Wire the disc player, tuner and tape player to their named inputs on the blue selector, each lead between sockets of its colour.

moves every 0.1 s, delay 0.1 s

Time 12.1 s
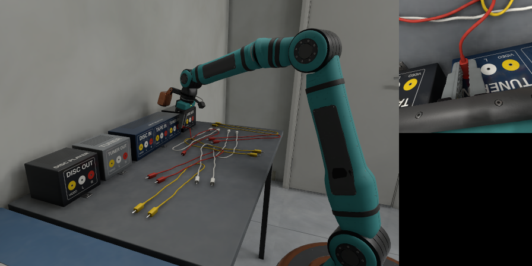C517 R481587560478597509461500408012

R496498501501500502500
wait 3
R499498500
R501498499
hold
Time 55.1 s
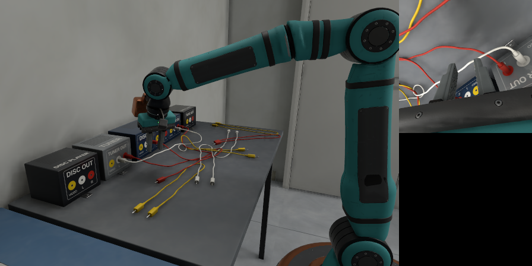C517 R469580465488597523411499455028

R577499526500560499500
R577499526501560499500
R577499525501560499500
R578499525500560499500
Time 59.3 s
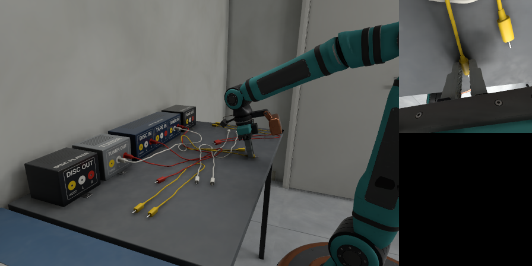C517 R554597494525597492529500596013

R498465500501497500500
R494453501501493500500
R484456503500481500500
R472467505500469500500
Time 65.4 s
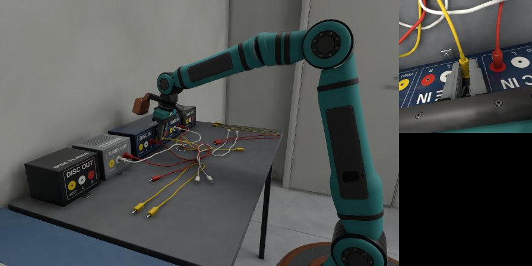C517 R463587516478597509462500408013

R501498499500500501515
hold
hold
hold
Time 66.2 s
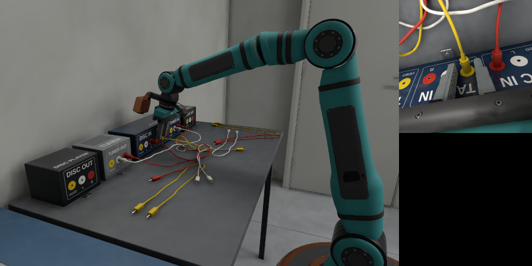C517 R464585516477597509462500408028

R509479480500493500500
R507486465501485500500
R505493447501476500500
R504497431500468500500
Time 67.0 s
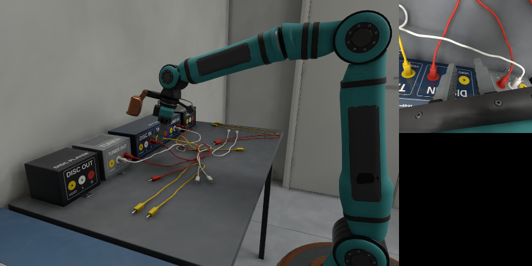C517 R467579482475597498513501401028

R504499417499462500500
R504500422498464500500
R504503435499470500500
R504511453499478500500
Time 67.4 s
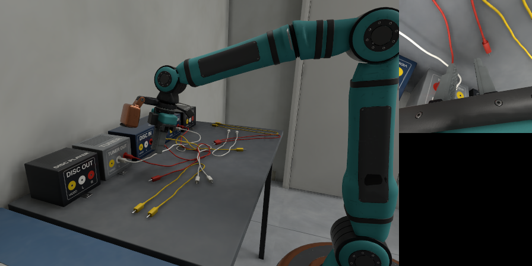C517 R468579455479597488554501416028

R503516472499487500500
R501517487
R501512495
R501507499
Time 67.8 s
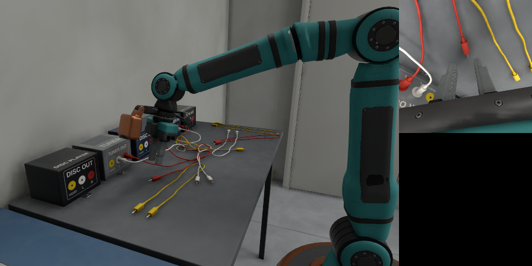C517 R469584446481597484566501425028

hold
hold
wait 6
R501501500500500500497
R501504500500499500500
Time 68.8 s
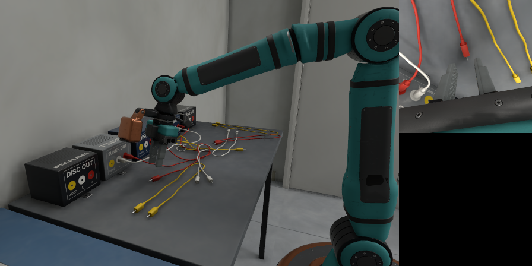C517 R469585446481597484566500425028

R501512500
R501520499
R501526499
R501527499
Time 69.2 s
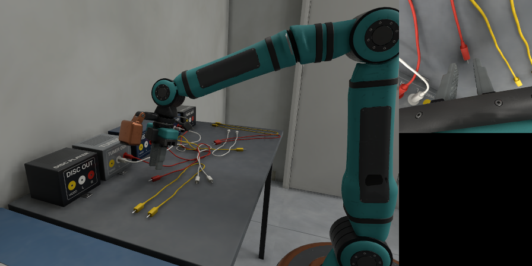C517 R469589446481597483567500425025

R501521500
R501514500
hold
hold
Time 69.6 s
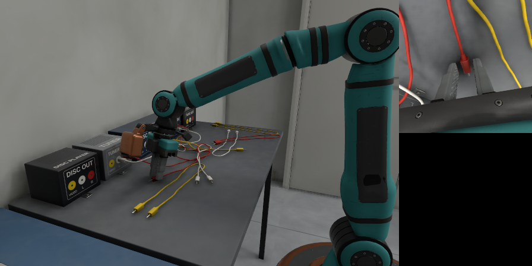C517 R469597446481597483567500425025

hold
R501499500500500500475
hold
hold
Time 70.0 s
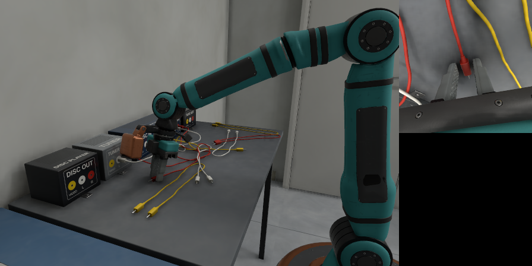C517 R469598446481597483567500425017

hold
hold
hold
R501492500
R500483499
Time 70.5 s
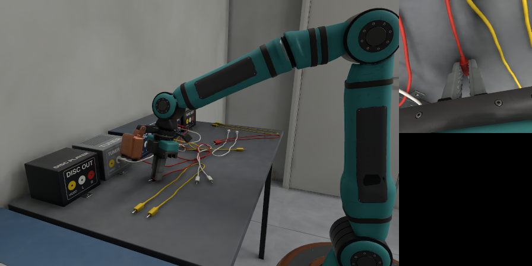C517 R469598446481597483567500425012

R499466498500502501500
R496454496500506500500
R486455489500516500500
R475465482500527500500
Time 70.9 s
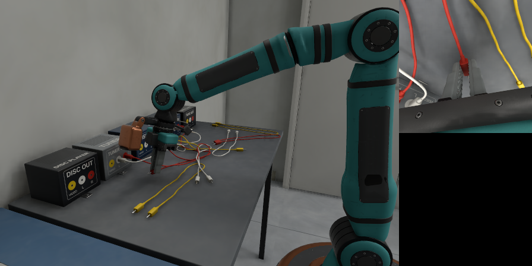C517 R468589445480597484565500424012

R464480474500538500500
R458491469500545500500
R455496466500549500500
R453498465500551500500
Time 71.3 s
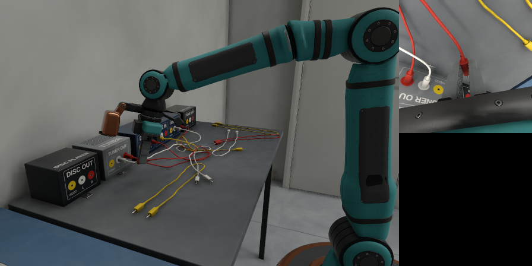C517 R458580438477597492532500405012

R456499468500547500500
R461501473500541500500
R468507483500530500500
R472514494500518501500
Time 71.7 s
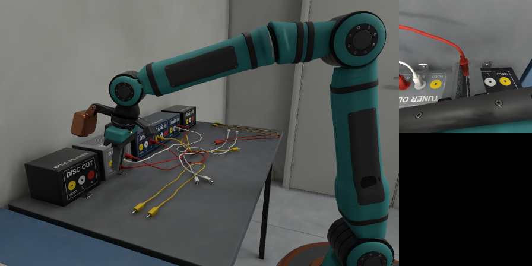C517 R443581427477597506477500403012

R478517502
R484516504
R491510504
hold
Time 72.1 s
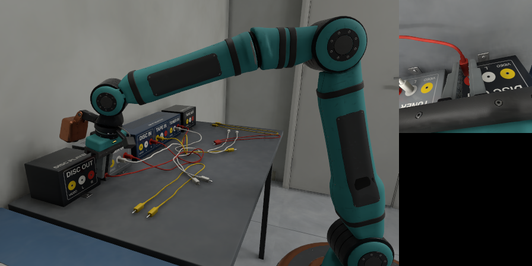C517 R434586426478597509462500407012

hold
hold
hold
hold
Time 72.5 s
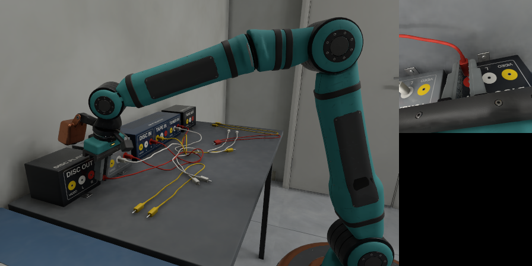C517 R433587427478597509462500407012

hold
R499499501
R497499501
R496499502
R495499502
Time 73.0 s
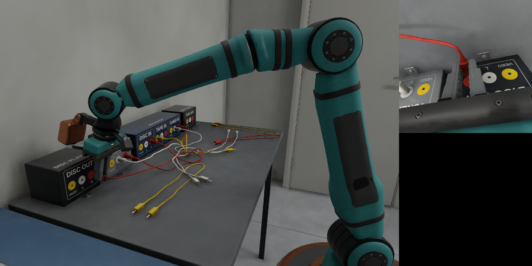C517 R433587427478597509462500407012

R495498503
R495498503
R494498503
R494499503499501500500
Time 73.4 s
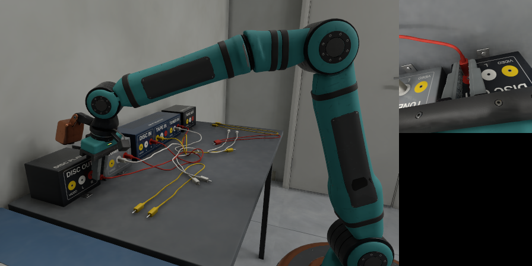C517 R431587428478597509462500407012

R494499503
R493499503500500500500
R493499504
R492499504
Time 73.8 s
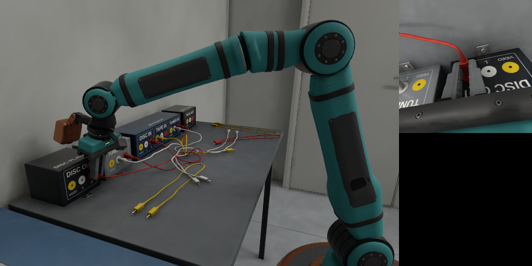C517 R429587428479597509462500408012

R493499504
R494499503
hold
hold
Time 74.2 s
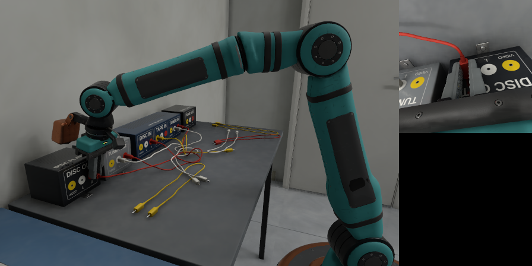C517 R428587429480598509462501407012

R499499501
R501499500
R502499500
hold
hold
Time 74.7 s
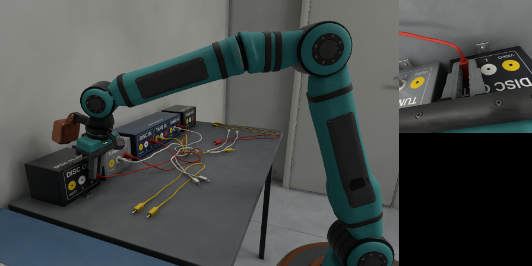C517 R428587429479597509462500407012

R502499501500500500516
hold
hold
R501498500
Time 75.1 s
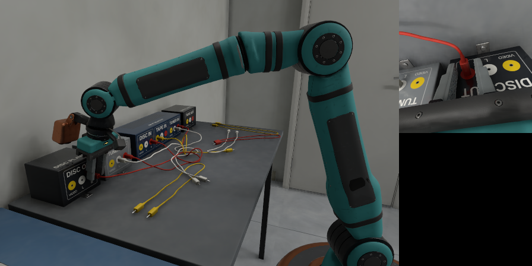C517 R428588429479597509462500407028

R501497500
R504490499
R507483498
R512477498500497500500
R516477499500492500500
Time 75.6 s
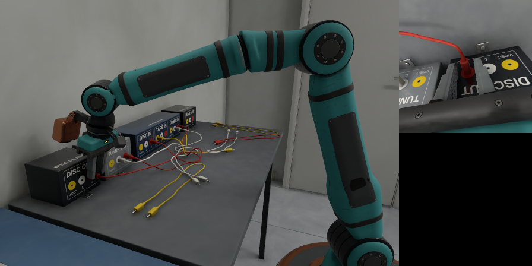C517 R429585428479597509462501407028

R524483503499479499500
R533490506499466498500
R542496510500454498500
R548498510500448497500
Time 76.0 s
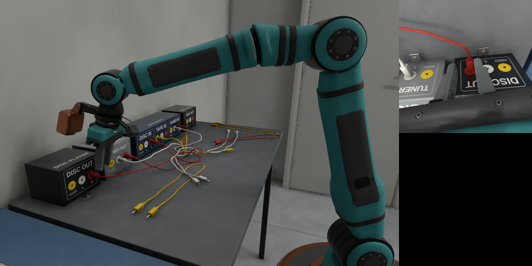C517 R436580429478598504481500402028

R552499512501444497500
R553499512501441497500
R554499512502439497500
R555499512502438497500
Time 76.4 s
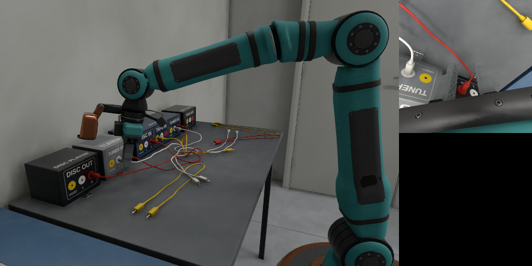C517 R452579432482598493543501410028

R556499512503437497500
R557499513503437497500
R557499513504436498500
R557499513504436498500
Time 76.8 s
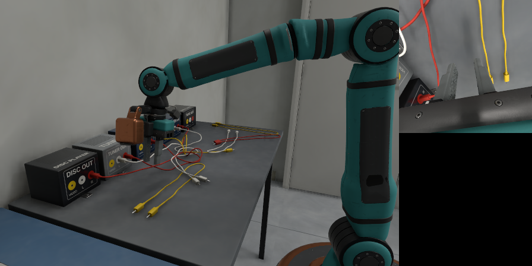C517 R470579436493599487592501461028

R557499513504436499500
R556499513504437500500
R554499513504439500500
R552499512504442500500
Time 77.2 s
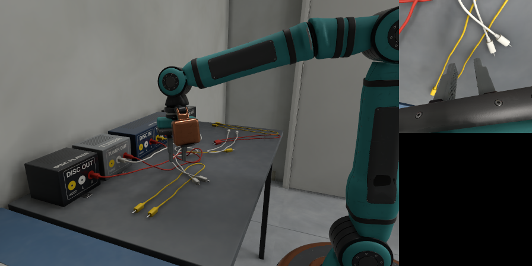C517 R489579441502599489594501534028

R543503510503452500500
R531509507502465500500
R518514505501480500500
R509515502
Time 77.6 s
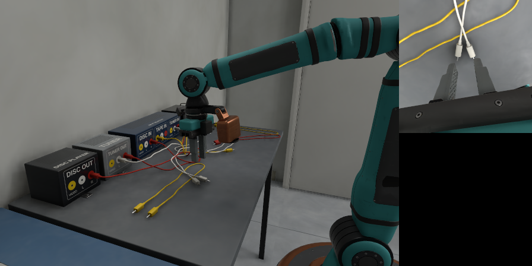C517 R504581444506600495559501581028

R504511501500497500500
hold
hold
hold
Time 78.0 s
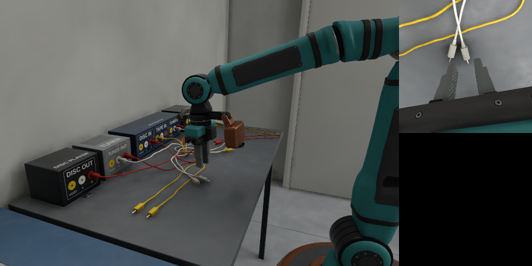C517 R506585445506600496552500585028

R502501499499500498494
R504504497498500496500
R506512496496500493500
R507519495495500492500
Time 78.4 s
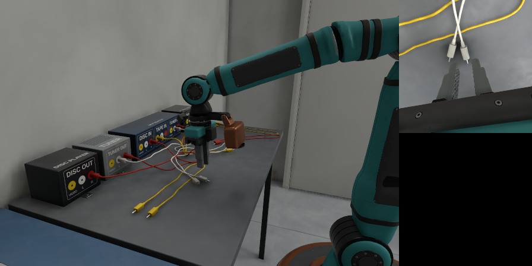C517 R507586444508600495552500585022

R506525496496500493500
R504527498
R502522499
R501515500
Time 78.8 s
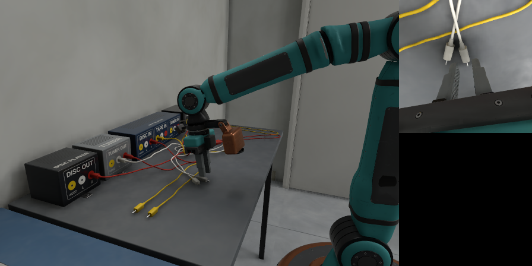C517 R508593443516598490552500585022

R497507502
R494503504
R493500505
R495499504
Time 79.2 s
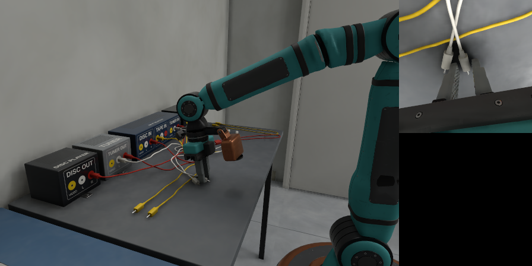C517 R508597444516598490552500585022

hold
hold
hold
R500499500500500500478
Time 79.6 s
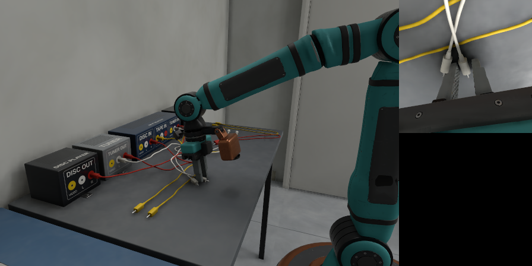C517 R506597445516598490552500585022

hold
hold
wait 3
R503499499
R506496497499500499500
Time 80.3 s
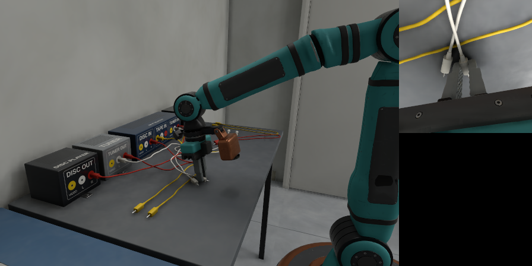C517 R506597445516598490552500585012

R513488493497500495500
R518477489494501489500
R523464486489504483500
R523456486486510480500
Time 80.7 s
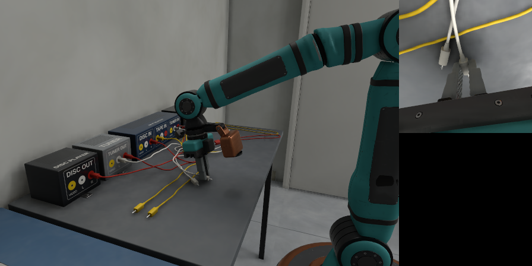C517 R509594443521597487552500585012

R518459489485523482500
R512469493488536487500
R504482498492548493500
R497491504496556498500
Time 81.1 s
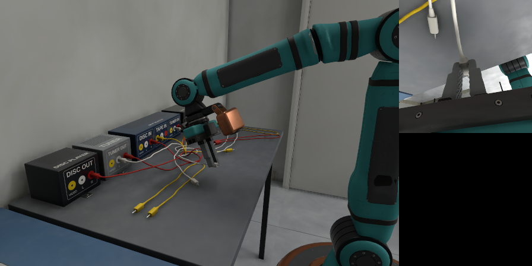C517 R515582439534588467570500572012

R485496515500560500500
R474498526503562501500
R464499537505562501500
R459500544507562500500
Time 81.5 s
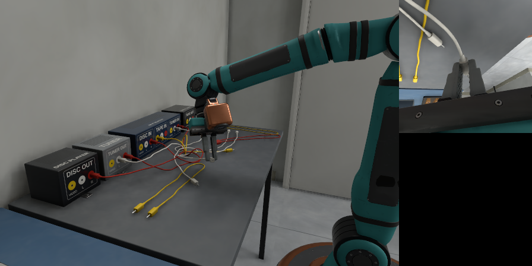C517 R511580443507587451599499513012

R455499548507562499500
R454499550507562498500
R454498549507562497500
R455498549506561496500
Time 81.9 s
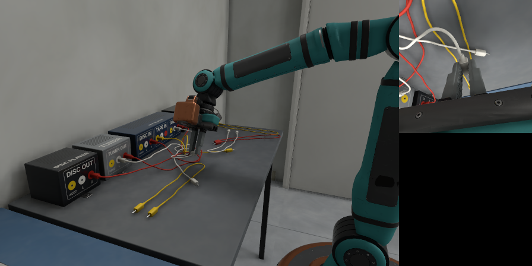C517 R497580458478590463583498445012

R456498547505559496500
R457499546504557495500
R456498546503556495500
R456499546502555494500
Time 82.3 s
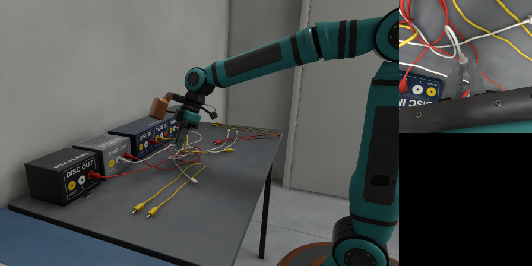C517 R483580474467594488528498404012

R458502543502548495500
R461507537501537496500
R466513528501523497500
R472517519
